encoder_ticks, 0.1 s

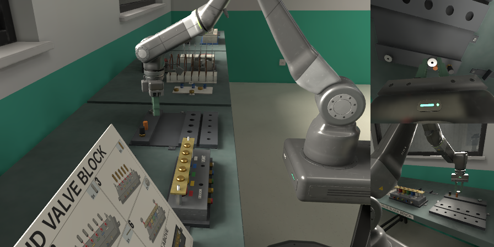R joints 9 47 71 0 62 -26, 622 -155 906, 1 -1 -100, -29 96 -1, 24. Torso joints 432. Base. Camera 414 902 1316, 9 -91 -40, -100 -9 -1
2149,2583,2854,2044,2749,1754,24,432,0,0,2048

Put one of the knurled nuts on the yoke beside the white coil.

2103,2529,2931,2049,2729,1889,0,432,0,0,2048
